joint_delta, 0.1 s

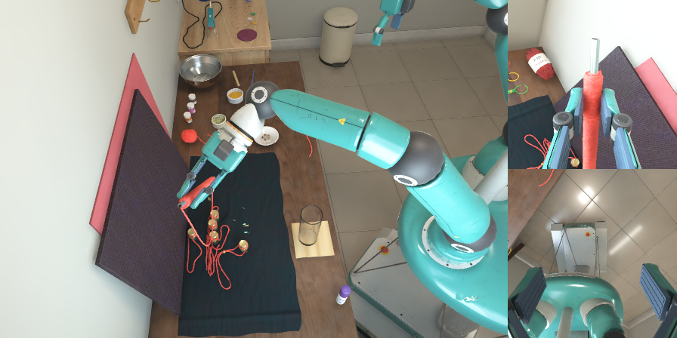R joints -24 32 49 -19 106 20, 505 -131 441, 0 0 -100, 0 -100 0, 96. L joints 13 23 62 -77 73 -71, 511 615 465, 8 85 -51, 89 17 42, 19. Torso joints 516. Camera 156 790 1038, 43 -42 -80, -74 -67 -4

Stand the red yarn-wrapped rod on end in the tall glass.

R500500501500499500500 L442422655415525545491
